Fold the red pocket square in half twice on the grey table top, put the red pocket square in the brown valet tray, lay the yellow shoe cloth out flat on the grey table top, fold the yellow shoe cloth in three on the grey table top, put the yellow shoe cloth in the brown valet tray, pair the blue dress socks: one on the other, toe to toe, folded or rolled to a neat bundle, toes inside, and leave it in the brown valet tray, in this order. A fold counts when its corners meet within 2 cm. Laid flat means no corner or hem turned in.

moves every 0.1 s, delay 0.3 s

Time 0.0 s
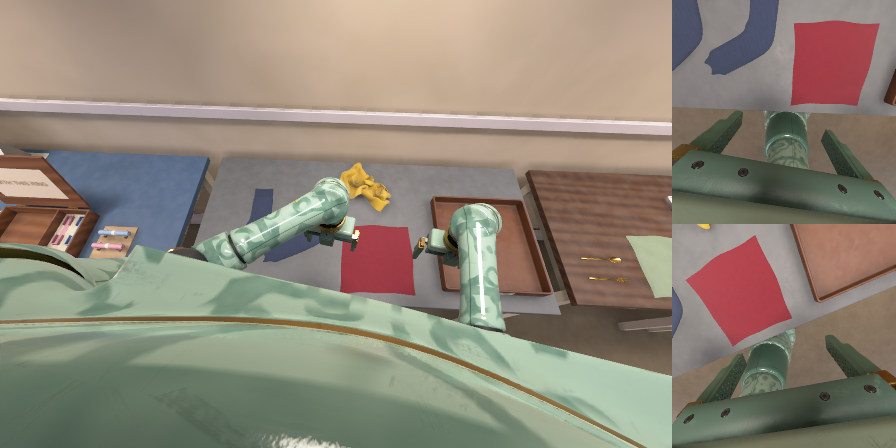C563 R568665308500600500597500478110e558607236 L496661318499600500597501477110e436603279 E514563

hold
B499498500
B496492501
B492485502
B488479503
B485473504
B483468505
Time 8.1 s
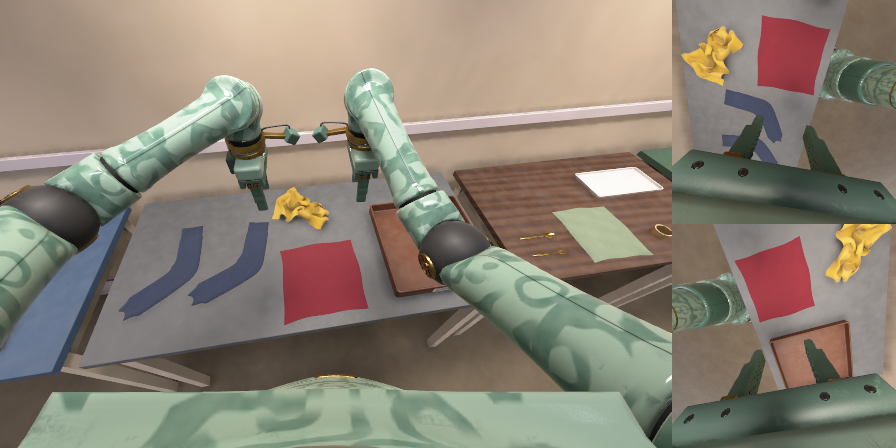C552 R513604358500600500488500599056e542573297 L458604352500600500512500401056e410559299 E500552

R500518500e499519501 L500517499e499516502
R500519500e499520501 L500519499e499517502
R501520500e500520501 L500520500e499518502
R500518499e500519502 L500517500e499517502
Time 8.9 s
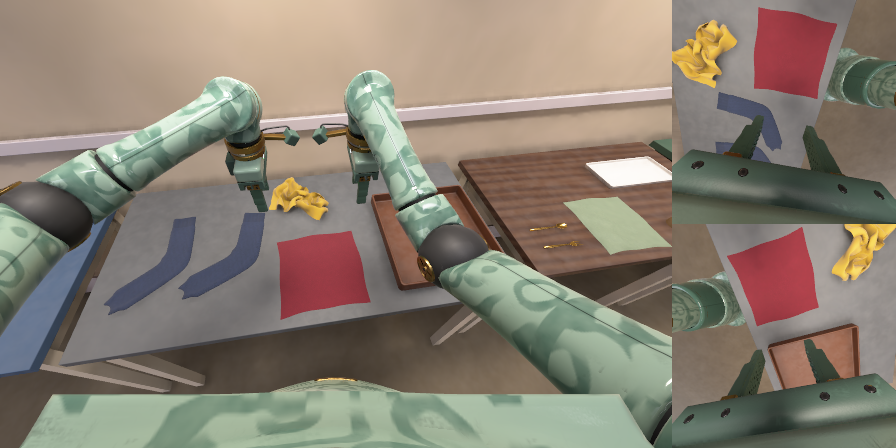C552 R513605357500600500488500599056e542574296 L458604350500600501512501401056e409558298 E500552

R500519500e508519505 L500520500e498518502
R500519499e507520504 L500519500e497518502
R501519499e507520504 L500519499e497518502
R501520499499500500500e506520504 L500519499e498519502
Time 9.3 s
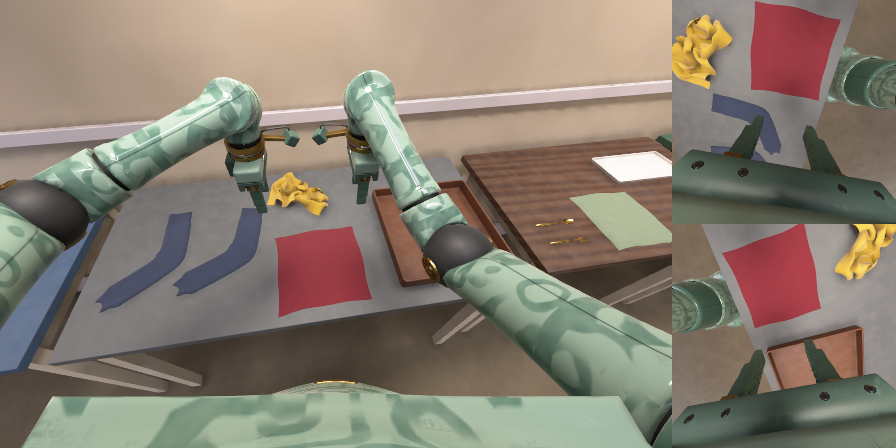C552 R513604357500600500488500599056e543574296 L458604350500600500512500401056e408557298 E500552

R500521500e504521504 L500521500e498519502
R500522500e505523503 L500522500e497520502
R500520500e506522504 L500520500e497520502
R500519500e507521505 L500519499e497519502
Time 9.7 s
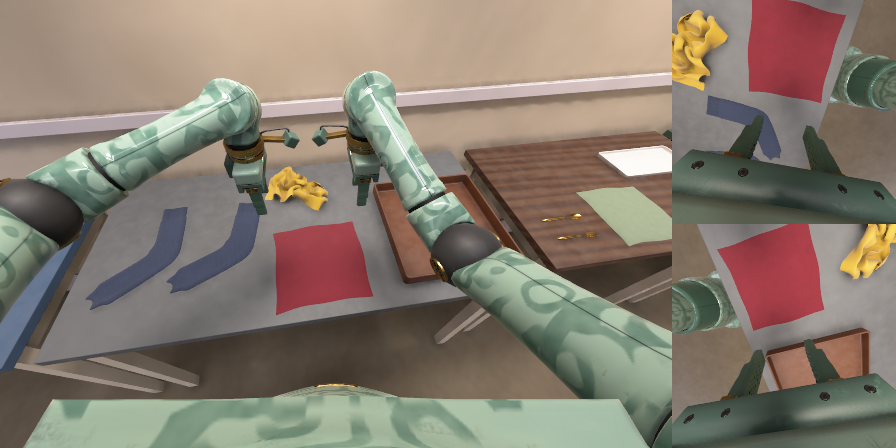C552 R513604355500600500488500599056e546574296 L458604348500600500512500401056e407556298 E500552

R500520499e508521505 L500520499e497519503
R500522499e509522505 L500523499e497520503
R500521500e510521506 L501522500e497520503
R500522500e511520507 L500522500e497520503
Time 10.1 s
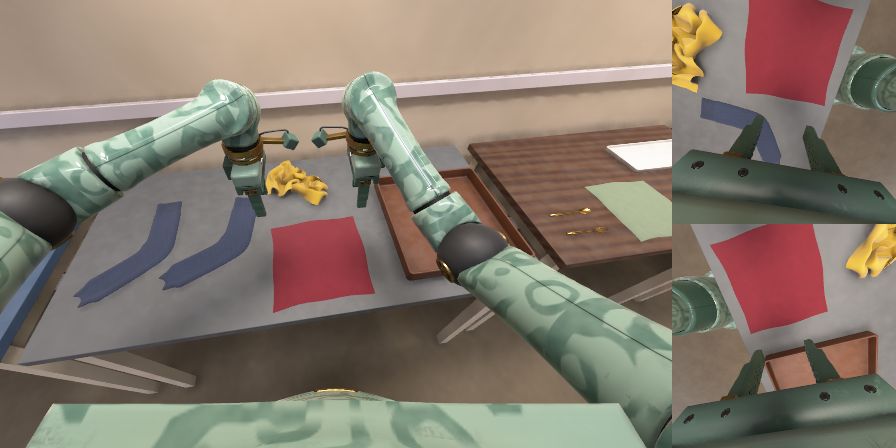C552 R513604353500600500488500599056e549574296 L458604346500600500512500401056e406555297 E500552

R500521500e512519507 L500521499e497519503
R500520499e512518507 L500520499e496519503
R500520499e512517508 L500519500e497518504
R500520499e513517508 L500520500e496518504
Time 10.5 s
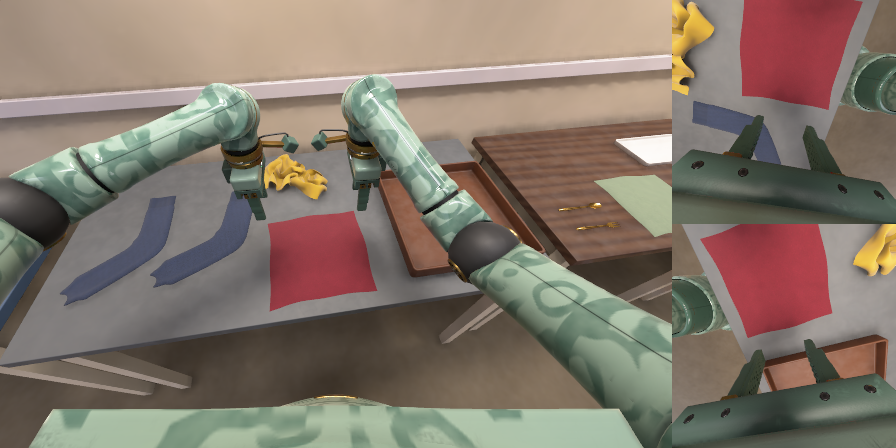C552 R513604351500600500488500599056e553574297 L458604344500600500512500401056e405554296 E500552

R500520499e513516509 L500520499e496518504
R500518500e514514510 L500518499e496517504
R500515499e514511511 L500515500e496515505
R500512499e513508510 L500513499e496512504
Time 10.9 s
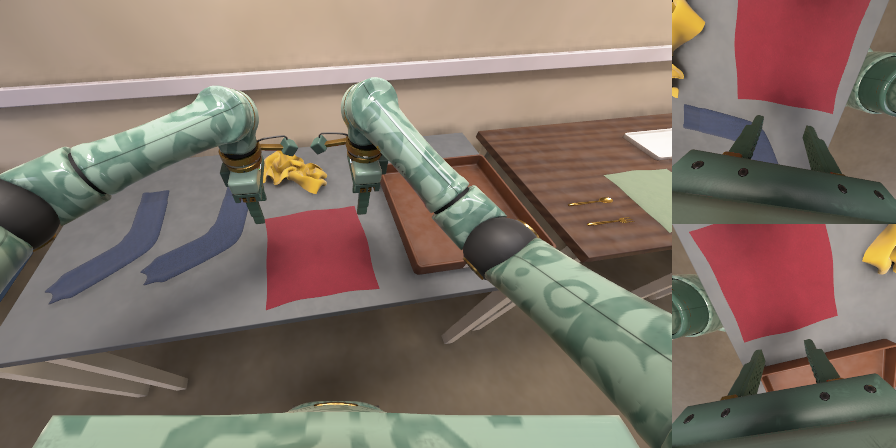C552 R513604348500600500488500599056e558572297 L458604342500600500512500401056e403553295 E500552

R500508500e510503507 L500509499e497507503
R500505500e508498505 L500505499e498503502
R500502499e507496503 Le499500501
hold
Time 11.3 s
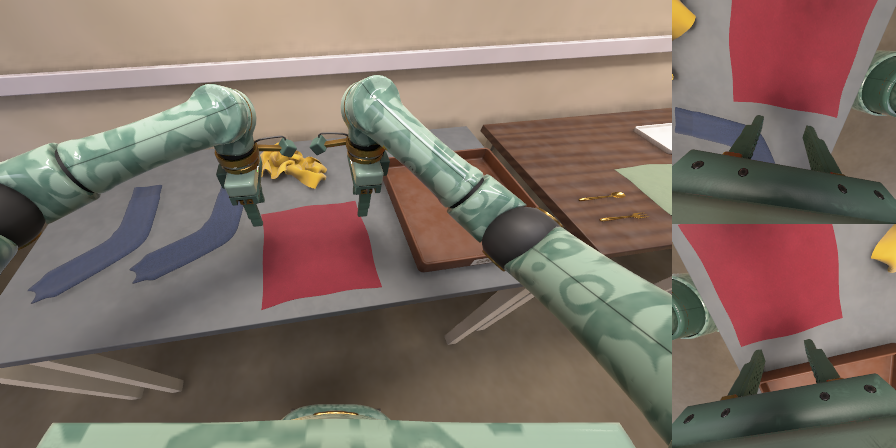C552 R513602345500600500488500599056e564569299 L458602338500600500512500401056e402551294 E500552

R500500499500500500500
hold
hold
hold
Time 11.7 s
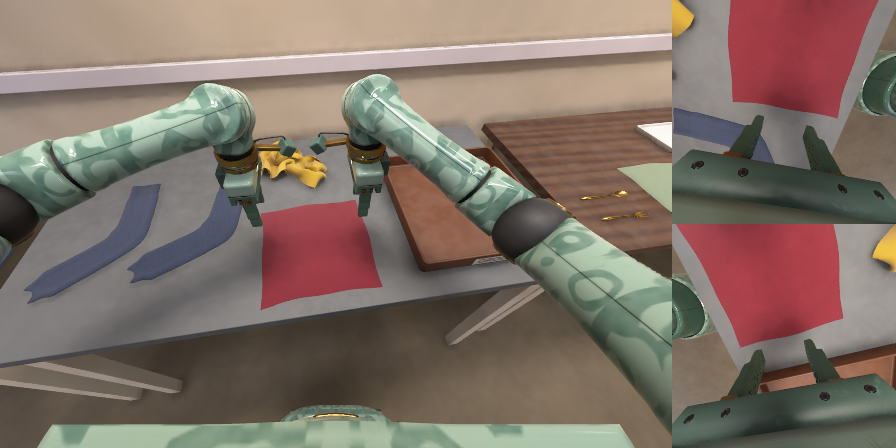C552 R513602345500600500488500599056e566567301 L458602338500600500512500401056e401550294 E500552

R500504499e507496504 L500504500e499500501
R500512499e513494509 L500512500e498504503
R501520500e515498511 L500520500e496511505
R501526501e513504511 L500526500e496516505
R500525501e510508510 L500526500e496517505
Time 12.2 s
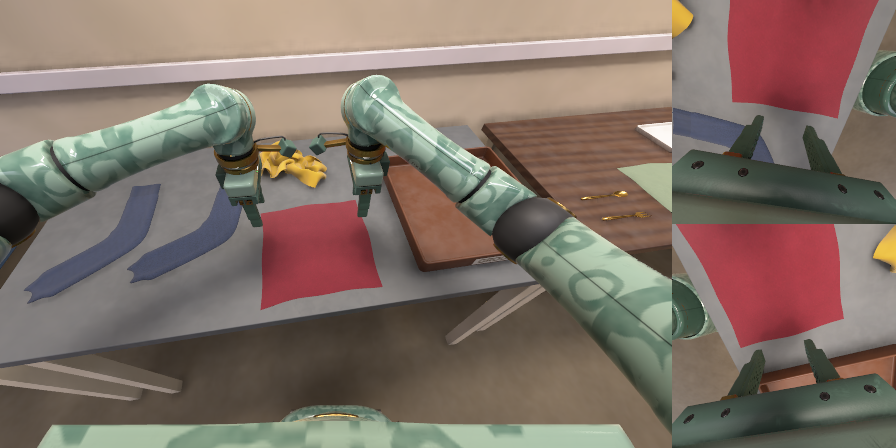C552 R513602345500600500488500599056e567566301 L458602338500600500512500401056e401550294 E500552

R499521499e508509509 L500522500e497517506
R500519499e508509509 L500519499e497516506
R500519499e508508510 L500518499e496515506
R500516500e508506511 L500516499e496514506
